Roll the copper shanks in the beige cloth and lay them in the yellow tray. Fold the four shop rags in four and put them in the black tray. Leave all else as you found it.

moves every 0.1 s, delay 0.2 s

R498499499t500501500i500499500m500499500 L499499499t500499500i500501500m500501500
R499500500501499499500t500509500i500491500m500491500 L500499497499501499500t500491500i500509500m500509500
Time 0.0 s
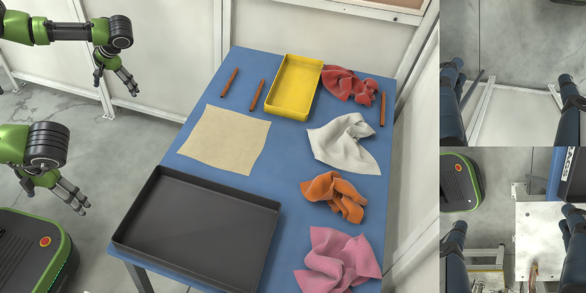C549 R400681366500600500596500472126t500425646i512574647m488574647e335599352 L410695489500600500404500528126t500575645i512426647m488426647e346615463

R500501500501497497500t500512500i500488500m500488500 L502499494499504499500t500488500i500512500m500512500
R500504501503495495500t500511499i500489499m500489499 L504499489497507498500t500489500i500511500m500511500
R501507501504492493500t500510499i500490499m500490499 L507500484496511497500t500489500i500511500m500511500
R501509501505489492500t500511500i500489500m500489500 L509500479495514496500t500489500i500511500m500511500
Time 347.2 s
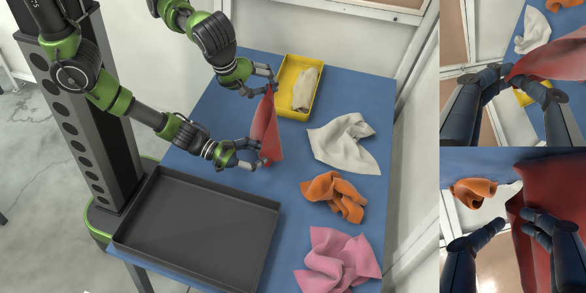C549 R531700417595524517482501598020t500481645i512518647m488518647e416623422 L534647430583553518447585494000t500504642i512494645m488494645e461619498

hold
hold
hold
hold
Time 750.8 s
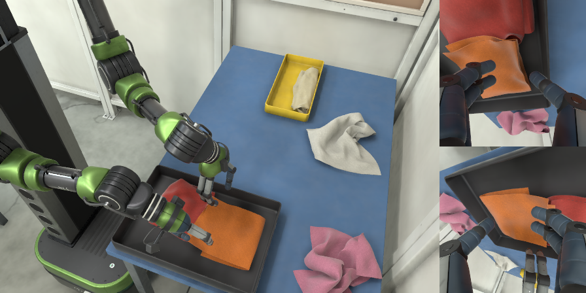C549 R486695349548588505424539552050t500466645i512533647m488533647e365660383 L500699383512598482566505575047t500532645i512468647m488469647e431649450

R489498502501502498500 L497501504498486505500
R489498502 L496501504498486505500
R489498502501501498500 L496501504498486505500
R490498502501501498500 L497500504499488504500
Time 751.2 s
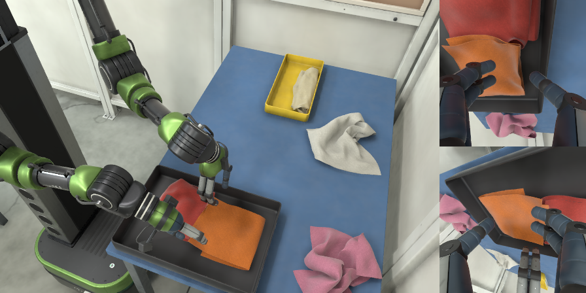C549 R483695349549587505425540553050t500466645i512533647m488533647e361660385 L499699384510598482554510584047t500532645i512468647m488469647e432648449

R492499502 L497500503499490504500
R494499501500501499500 L498500502499493503500
hold
hold
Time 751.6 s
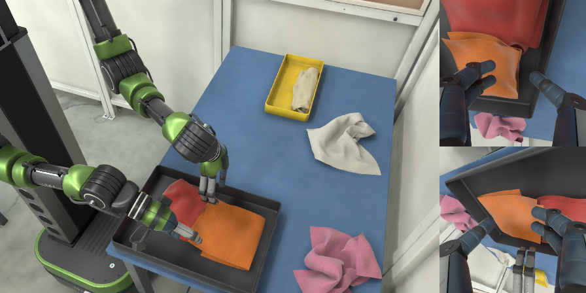C549 R480694350551586505427540555050t500466645i512533647m488533647e358660386 L498700385508598482542513590047t500532645i512468647m488469647e434647448

hold
hold
L499502500
L500506499
L500511498
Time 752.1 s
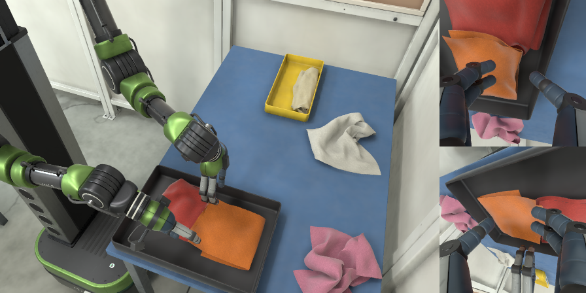C549 R479694349551586505427541555050t500466645i512533647m488533647e357660386 L498700385507598482539514591047t500532645i512468647m488469647e435647447

L500515497500500499500
L500517497
L500518497
L501518498
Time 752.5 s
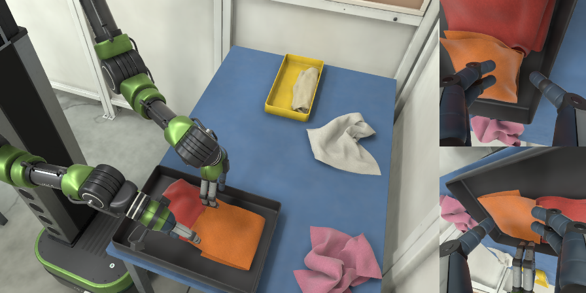C549 R479694349551586505427541555050t500466645i512533647m488533647e357660386 L498704384507598482540514591047t500532645i512468647m488469647e435646447

L501518498
L501516499
L500513500
hold
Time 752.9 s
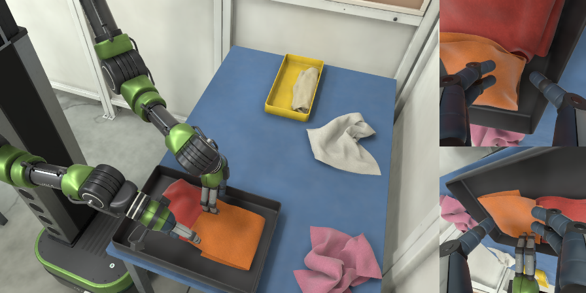C549 R479694349551586505427541555050t500466645i512533647m488533647e357660386 L498710383508598482540513591047t500532645i512468647m488469647e435645446

hold
hold
hold
Lt500496500i500506500m500505500
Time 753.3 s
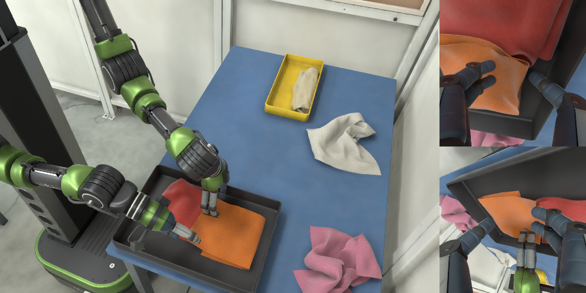C549 R479694349551586505427541555050t500466645i512533647m488533647e357660386 L499712382508598482540513591046t500532645i512468647m488469647e436645445

L500501501499500501500
L499501500t500495500i500506500m500505500
L499500499498500501500t500495500i500506500m500505500
L499500499t500496500i500506500m500505500
L499500499t500496500i500506500m500505500
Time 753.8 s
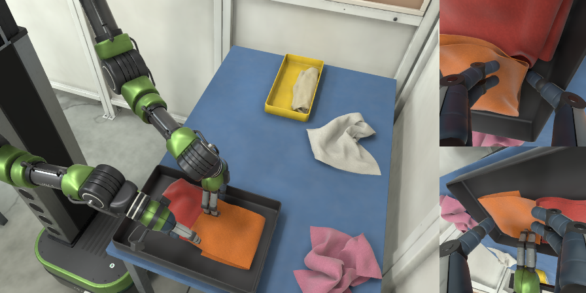C549 R479694349551586505427541555050t500466645i512533647m488533647e357660386 L499713382507598482539514591035t500527645i512474647m488474647e436645445

L498500499498500501500t500496500i500506500m500505500
L498500498t500496500i500506500m500505500
L498500498t500496500i500506500m500505500
L499500498499501500500t500496500i500506499m500505500
